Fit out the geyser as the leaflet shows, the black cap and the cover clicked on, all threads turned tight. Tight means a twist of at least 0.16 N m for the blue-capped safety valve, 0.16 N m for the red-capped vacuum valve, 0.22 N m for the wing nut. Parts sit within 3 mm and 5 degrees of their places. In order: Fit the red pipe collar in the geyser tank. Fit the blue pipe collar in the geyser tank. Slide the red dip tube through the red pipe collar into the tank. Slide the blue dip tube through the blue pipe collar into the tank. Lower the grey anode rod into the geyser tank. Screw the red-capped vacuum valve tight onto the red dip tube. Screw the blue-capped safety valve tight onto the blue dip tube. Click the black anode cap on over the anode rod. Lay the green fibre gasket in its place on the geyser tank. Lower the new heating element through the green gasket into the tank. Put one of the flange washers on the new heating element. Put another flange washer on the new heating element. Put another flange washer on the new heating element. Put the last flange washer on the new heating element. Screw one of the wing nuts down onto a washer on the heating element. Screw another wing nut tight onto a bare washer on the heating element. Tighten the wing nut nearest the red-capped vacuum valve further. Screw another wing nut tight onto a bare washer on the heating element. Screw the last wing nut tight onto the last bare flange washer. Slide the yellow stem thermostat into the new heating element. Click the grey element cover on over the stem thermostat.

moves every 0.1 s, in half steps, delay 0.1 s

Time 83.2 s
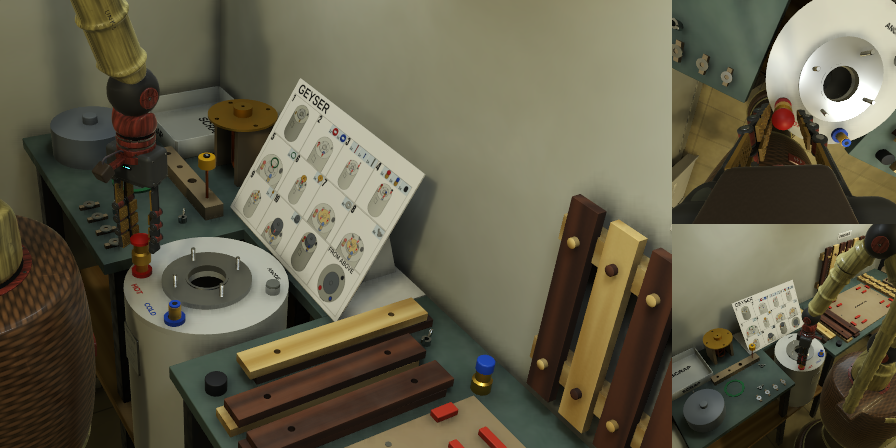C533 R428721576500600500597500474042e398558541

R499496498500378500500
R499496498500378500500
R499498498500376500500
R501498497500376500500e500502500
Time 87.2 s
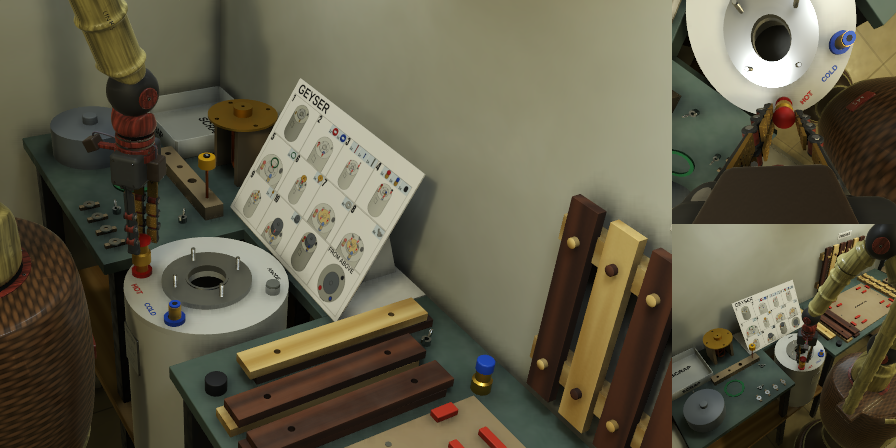C533 R428721576500600501452500412034e398558540

R503498498499622498500
R502498496499624498500
R502498496499624498500
R502498496499624498500
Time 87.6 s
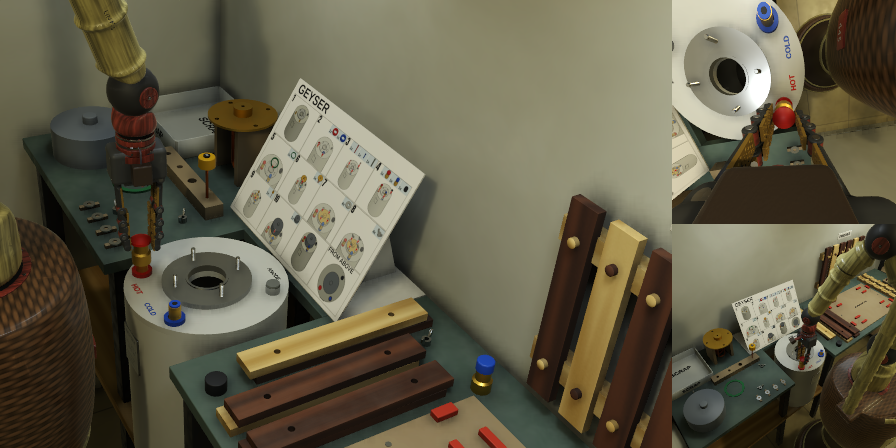C533 R428721576500600500404500472034e398558540

R502498496499616498500
R501498497501574497500
R501498497501528497500
hold
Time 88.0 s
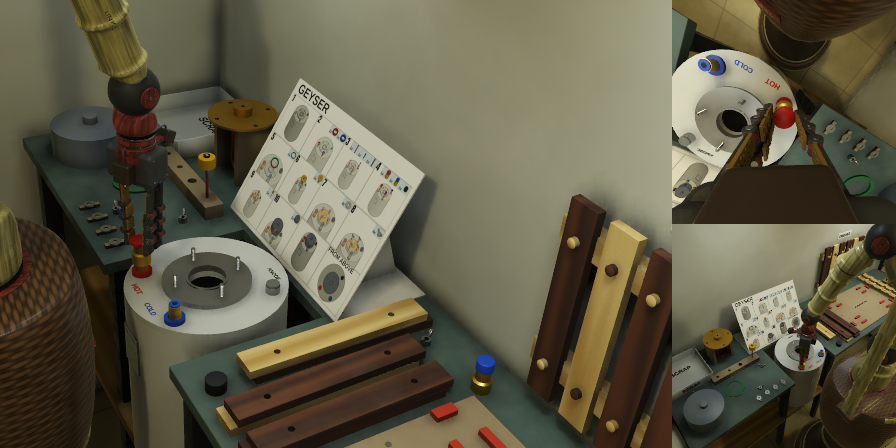C533 R428721576500600500411500545034e398559540

hold
R501496497499500498510
R501496497499500498508
hold
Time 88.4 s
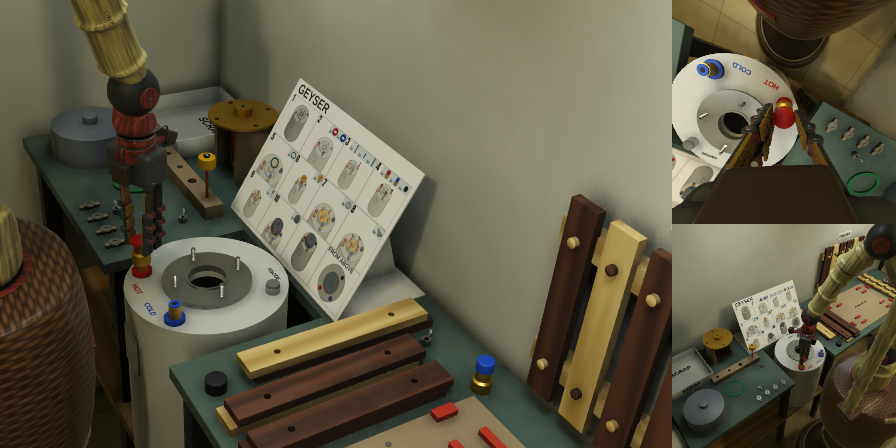C533 R428721576500600500412500548034e398559540

hold
hold
R498498497500498500500
R498498497500472500500
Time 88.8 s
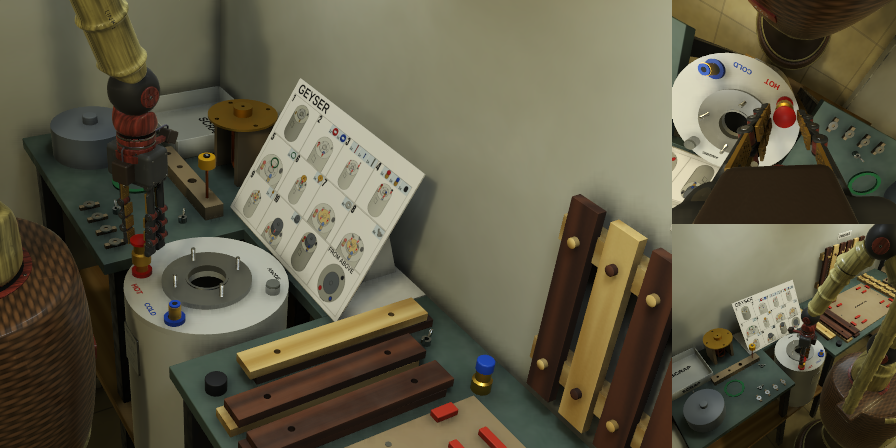C533 R428721576500600500412501548042e398558540

R500498496500426500500
R500498496500390500500
R498498497500378500500
R499496498500376500500
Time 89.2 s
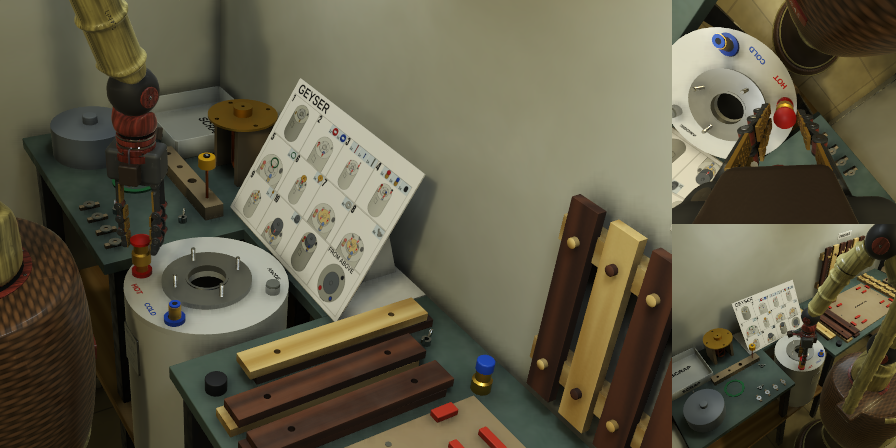C533 R428721576501600500400501503042e398558540

R499496498501376502500
R501498497501378502500
R501498497500378500500
R499496498500376500500
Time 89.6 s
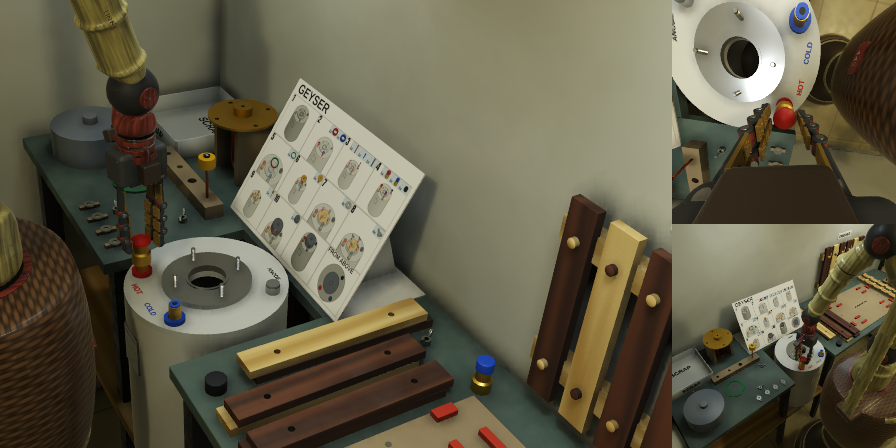C533 R428721576500600500444501417042e398558540

R499496498500376500500
R498498497500378500500
R500498496500378500500
R501496497500376500500
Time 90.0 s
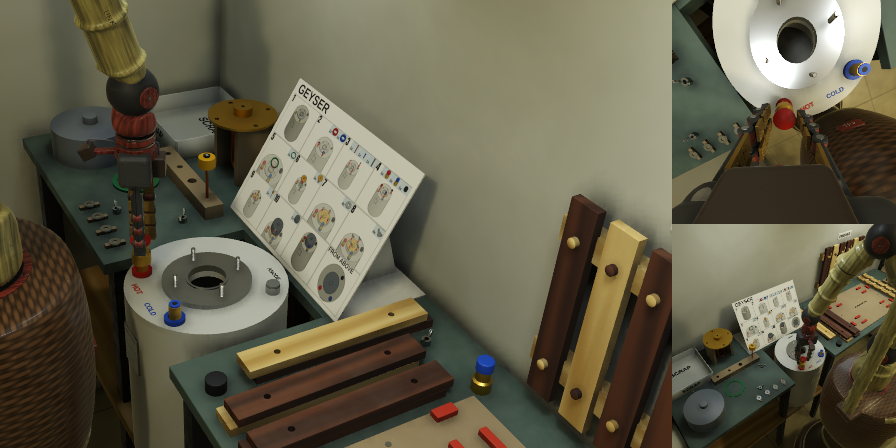C533 R428721576501600500529500404042e398558540

R499496498500376500500
R499498498500376500500
R498498497500376500500
R499498498500378500500
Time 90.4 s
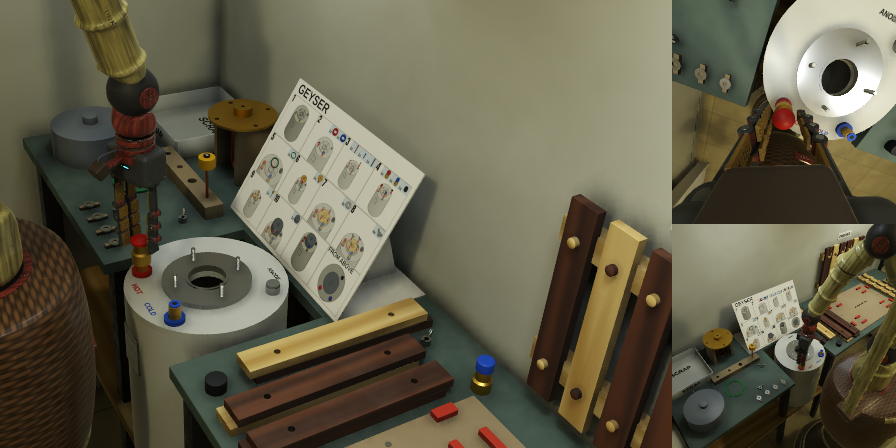C533 R428721576500600500589500454042e398558541

R499496498500378500500
R501496497500376500500
R501496497500376500500
R498498497500378500500
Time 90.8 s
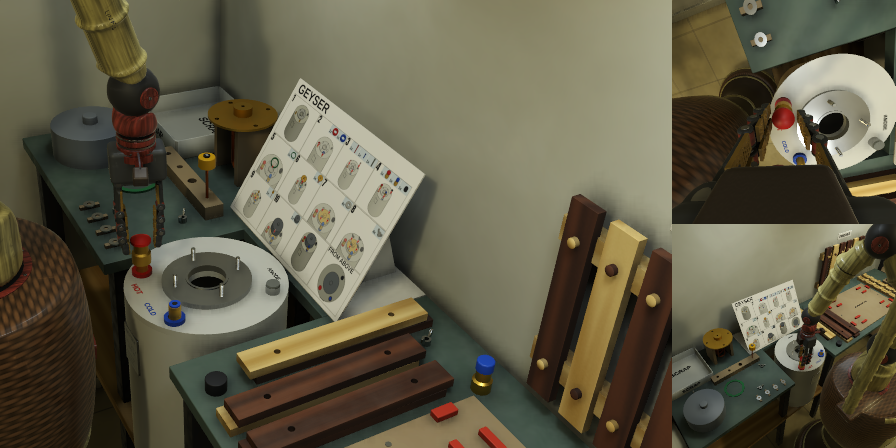C533 R428721576500600500592500540042e398558541

R499498498500378500500
R499498498500376500500
R499496498500376500500
R498496497500376500500
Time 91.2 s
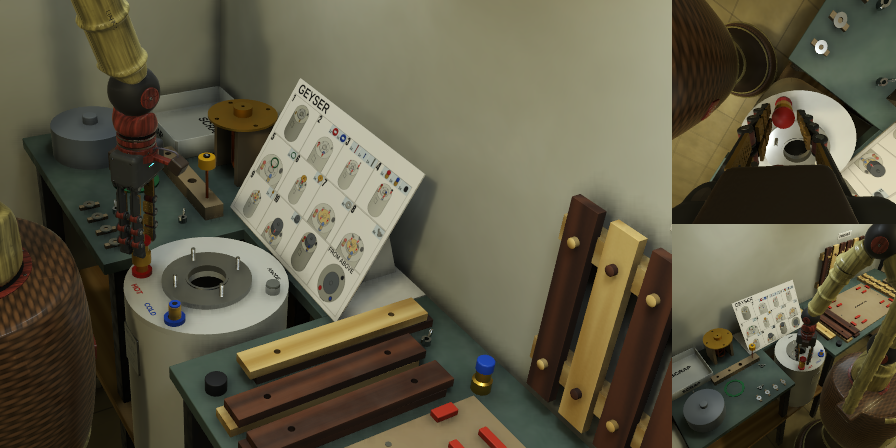C533 R428721576500600500515500599042e398558541

R500496496500378500500
R501498497500404500488
R499498498500452500500
R499498498500486500500
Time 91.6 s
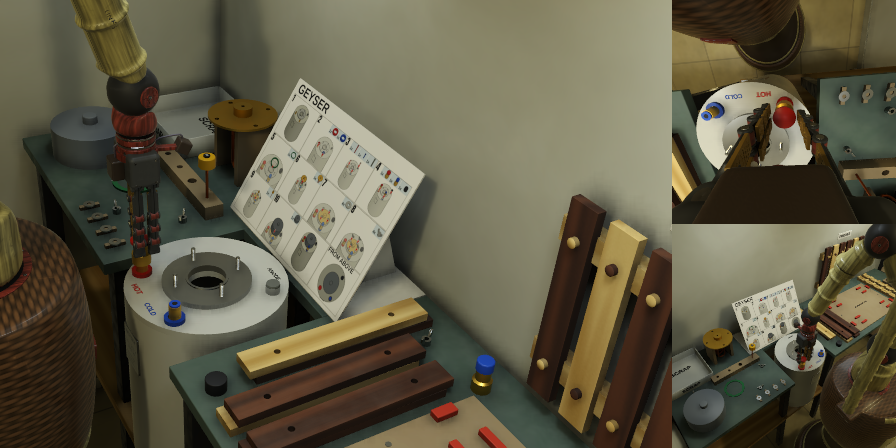C533 R428721576501600500446501584042e398558541

hold
hold
hold
hold
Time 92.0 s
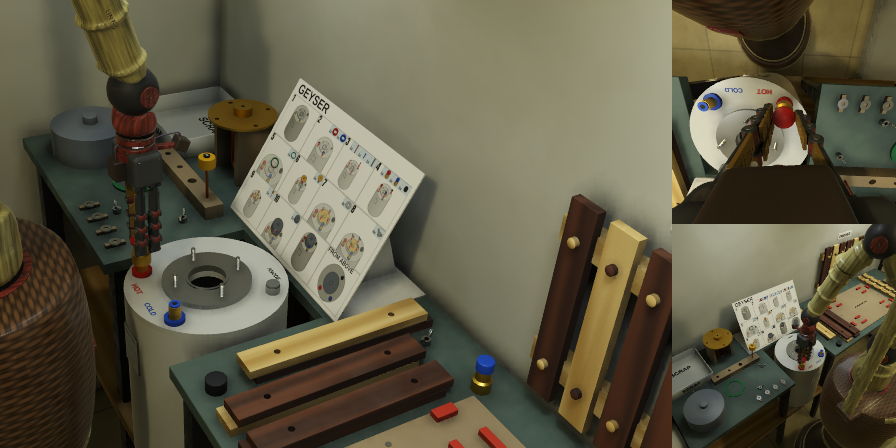C533 R428721576501600499441501581034e398558541

R500496496500500500494
R500496496500528500500
R500496496500576500500
R500496496500610500500
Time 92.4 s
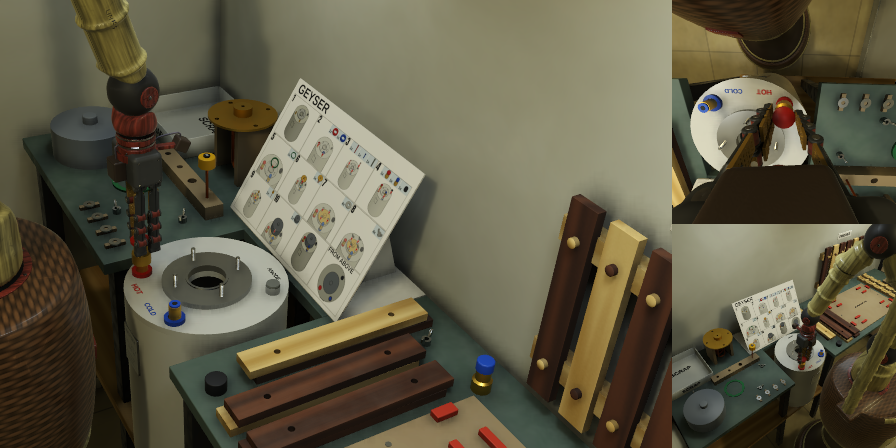C533 R428721576500600499453501588034e398558541

R498496497502622499500
R499496498502624499500
R499496498502624499500
R499496498502624499500
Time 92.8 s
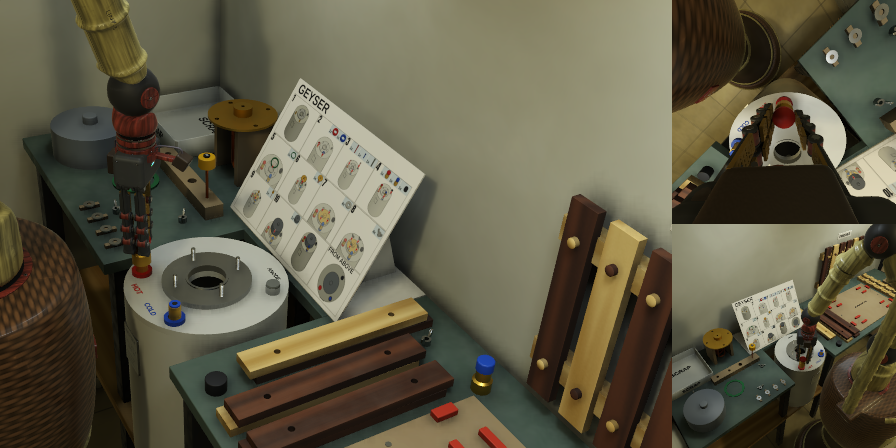C533 R428721576500600500538500593034e398558541

R499496498502624499500
R500496500502624499500
R500496500502622499500
R500496500501622497500
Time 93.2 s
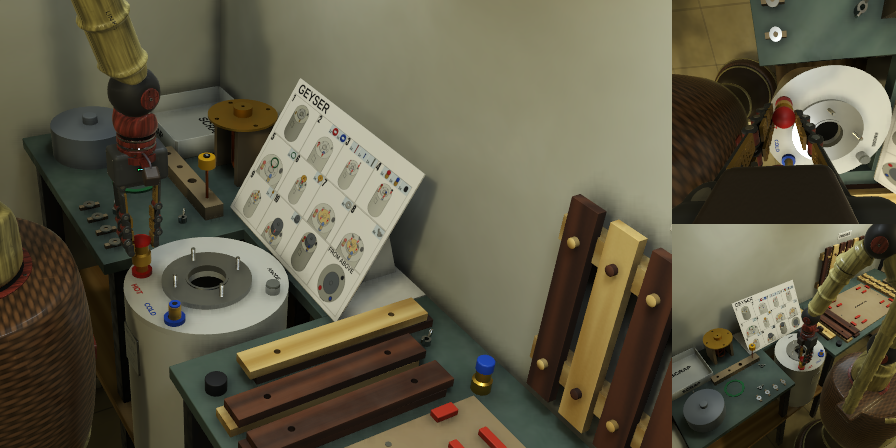C533 R428721576500600500596500528034e399558541

R500496500501624497500
R501496502501624497500
R503496501501624497500
R503496501501622497500
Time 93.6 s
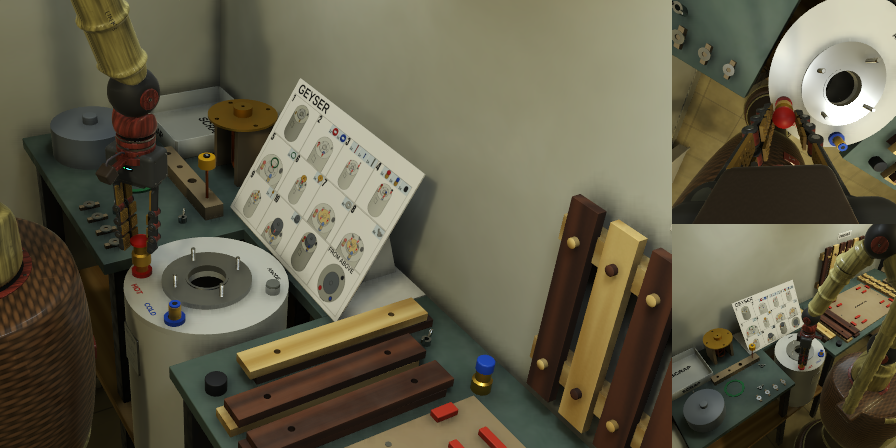C533 R428721576499600500582500442034e399558541

R503496501501622497500
R503496501499624498500
R504496500499624498500
R504496500499624498500
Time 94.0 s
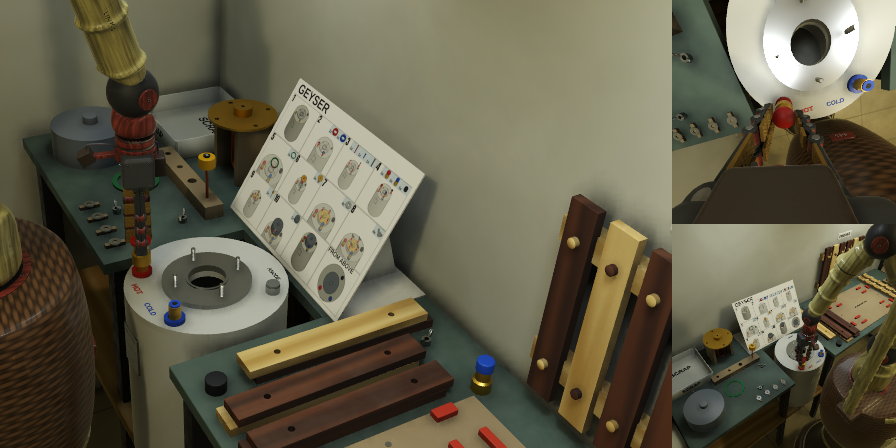C533 R428721576500600501517501401034e399558541

R503496498499624498500
R503496498499622498500
R503496498499622498500
R503496498499622498500
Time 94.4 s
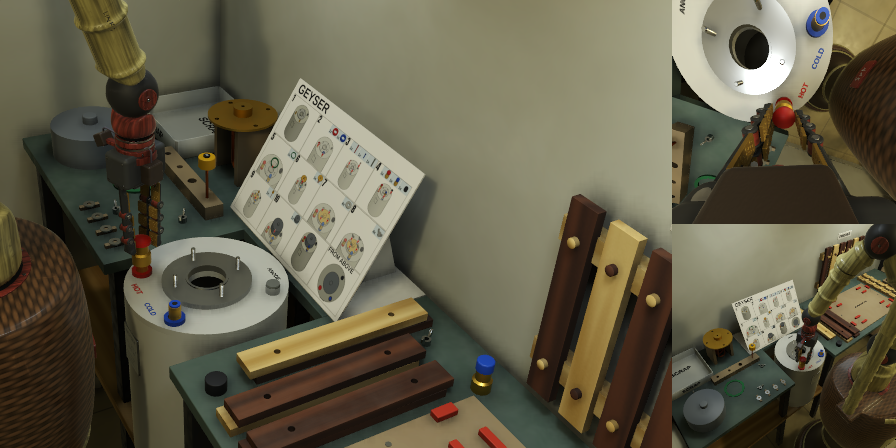C533 R428721576500600501434501425034e398558541

R502496496499624498500
R502496496499624498500
R502496496500624500500
R502496496500596500500
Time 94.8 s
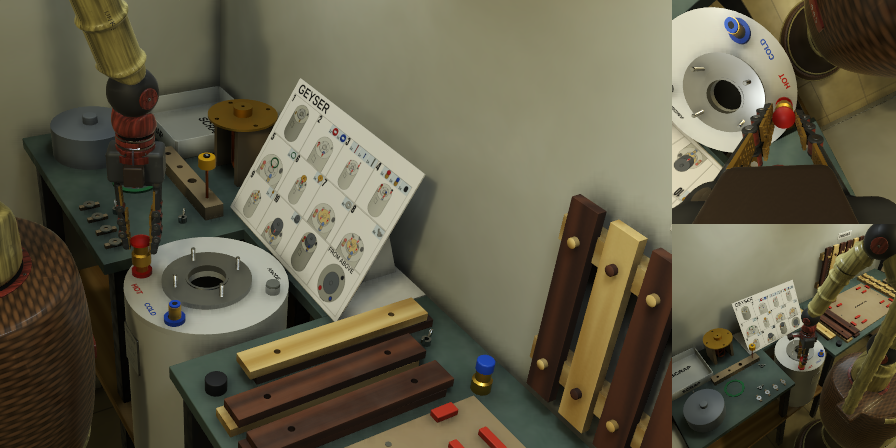C533 R428721576500600500400500505034e398558541

R501496494499548498500
hold
R500496496500502500500
hold
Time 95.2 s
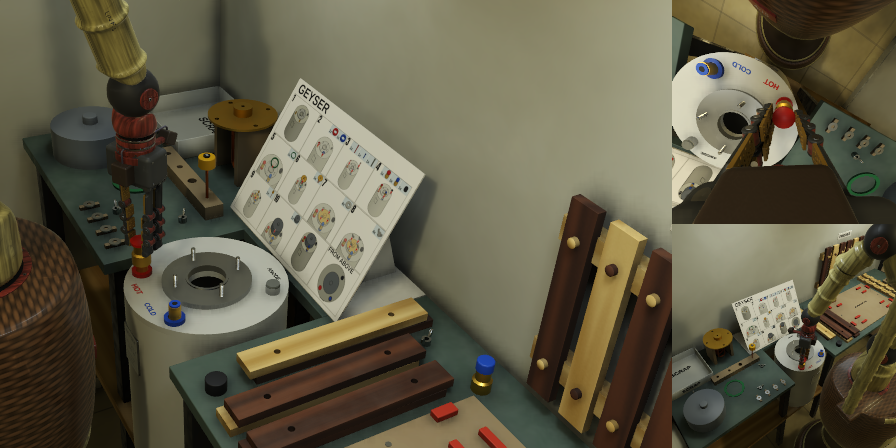C533 R428722576500600500412500547034e398558541

hold
hold
R500496496500498500510
R500496496500498500508
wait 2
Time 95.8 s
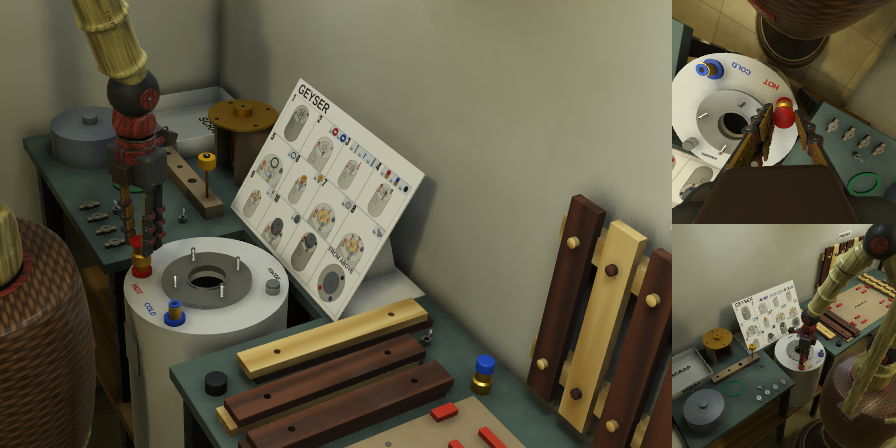C533 R428722576500600500412500548034e398558541

hold
hold
hold
hold
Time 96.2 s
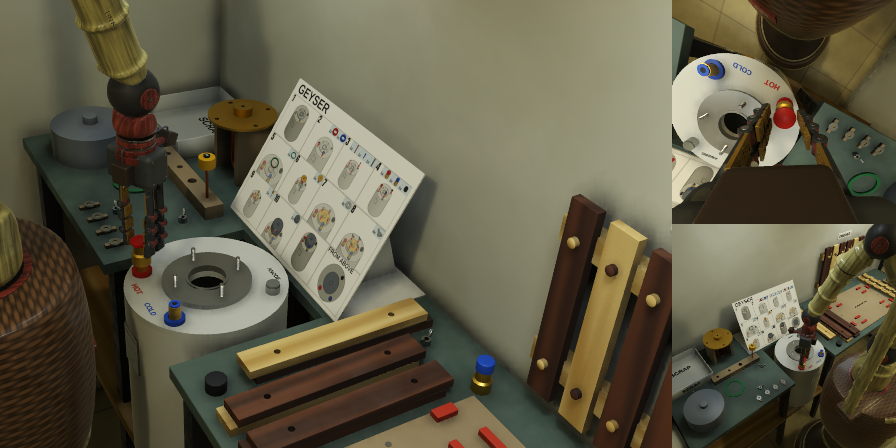C533 R428721576500600500412500547042e398558541

R499496498500472500500
R501496497500426500500
R501498497500390500500
R499498498500378500500
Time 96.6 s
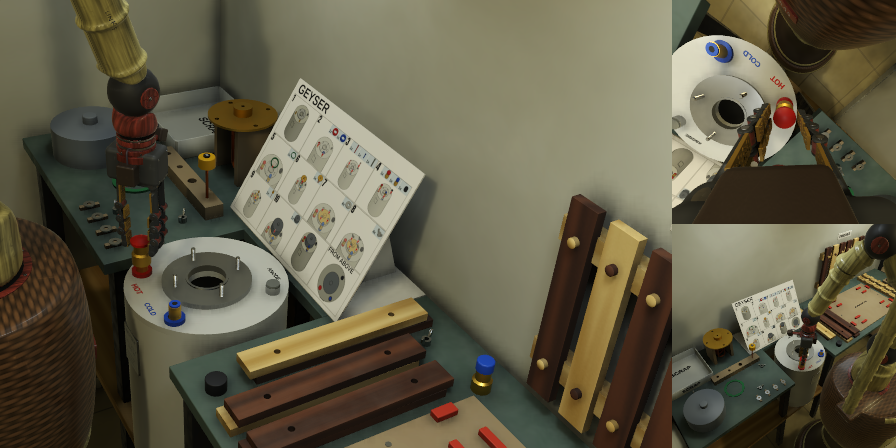C533 R428721576500600500400500503042e398558541

R499498498500376500500
R498496497500378500500
R500496496500378500500
R501496497501376502500
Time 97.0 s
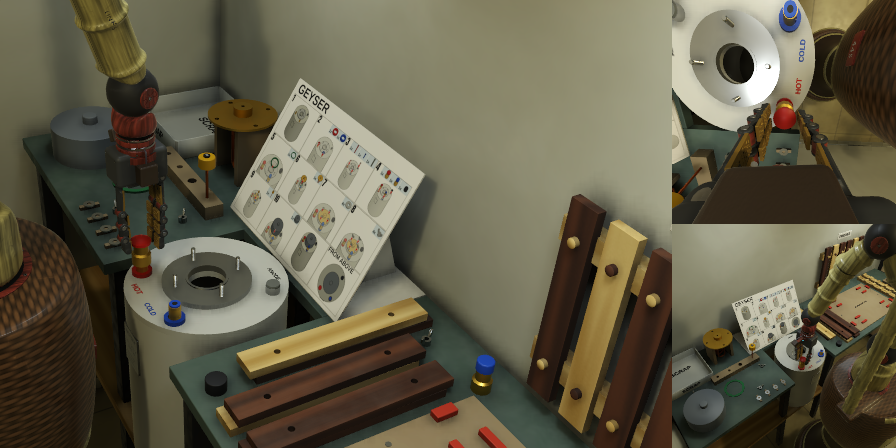C533 R428721576501600500435501424042e398558541

R499498498501376502500
R499498498500376500500
R498498497500378500500
R498496497500378500500
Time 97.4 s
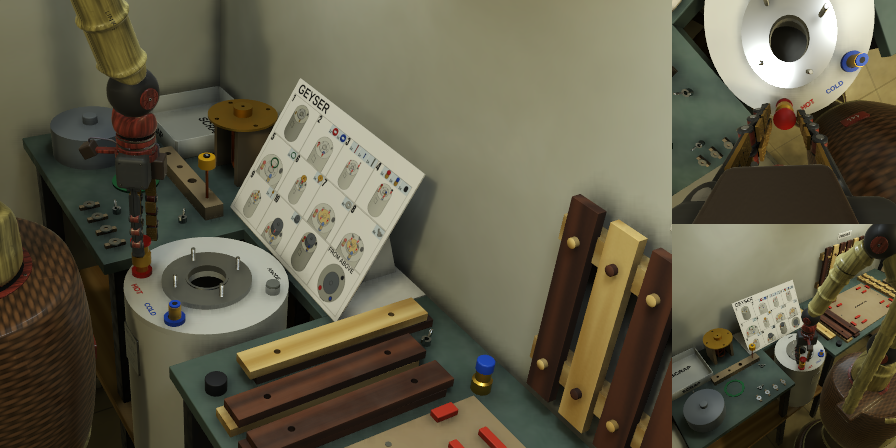C533 R428721576501600500508500400042e398558541

R500496496500376500500
R501498497500376500500
R499498498500378500500
R499498498500378500500
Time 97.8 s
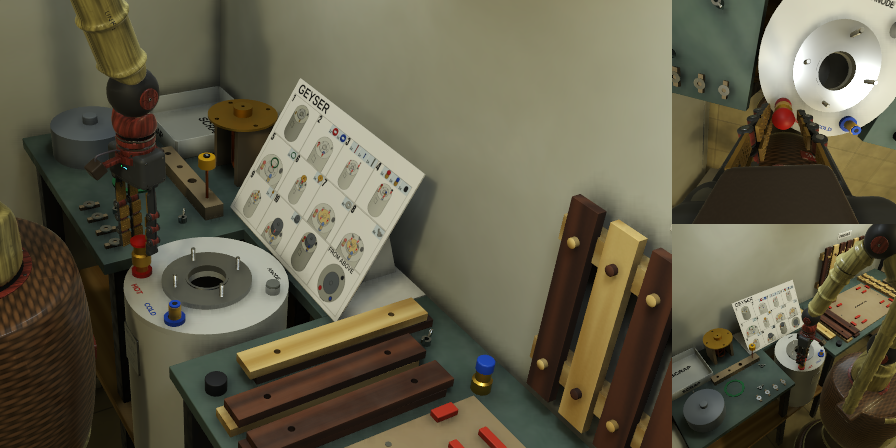C533 R428721576500600500583500444042e399558541

R499496498500376500500
R498496497500376500500
R498496497500376500500
R501498497500376500500
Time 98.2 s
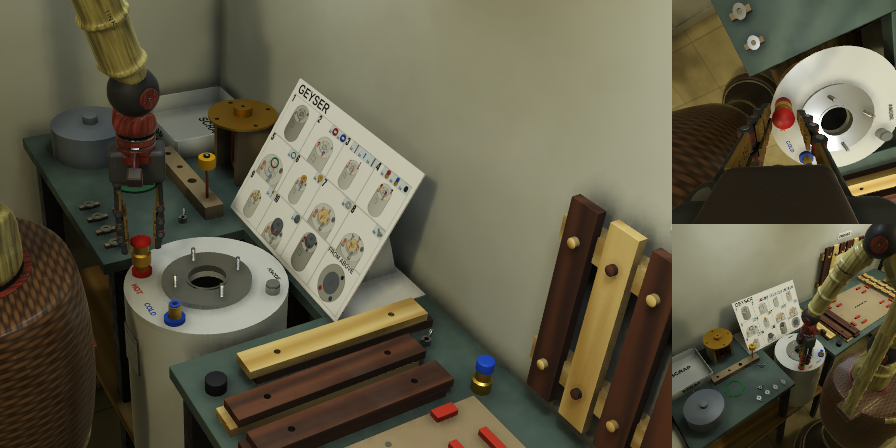C533 R428721576500600500592500540042e398558541

R501498497500378500500
R499498498500378500500
R499496498500376500500
R499496498500376500500
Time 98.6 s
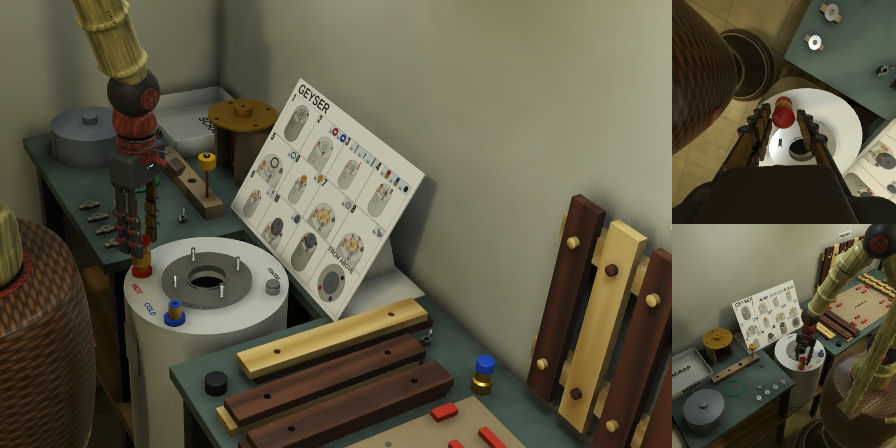C533 R428721576500600500526500597042e399558541

R498498497500378500500
R498498497500378500500
R501498497500404500488
R501496497500450500500
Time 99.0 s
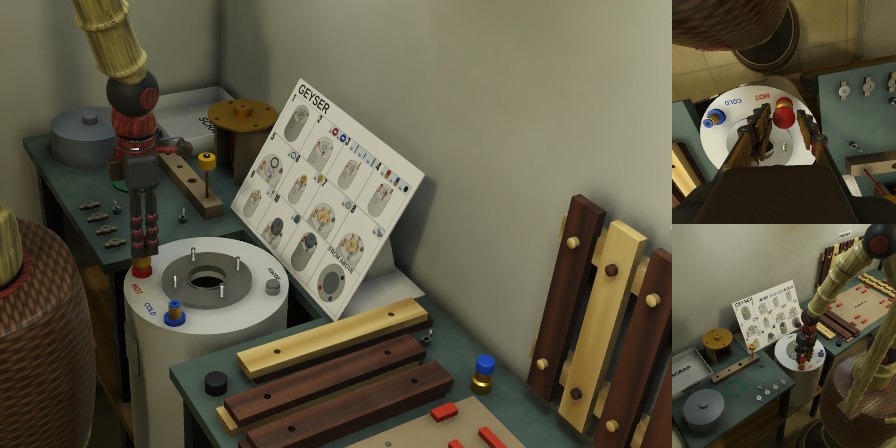C533 R428721576501600500452500588042e399558541

hold
hold
hold
hold
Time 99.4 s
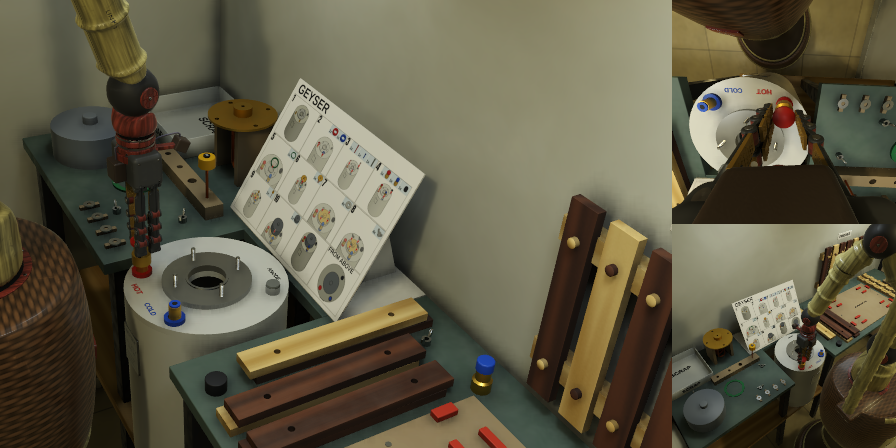C533 R428721576501600500441501581035e399558542

hold
R500498496500500500494
R500498496500526500500
R500498496500574500500
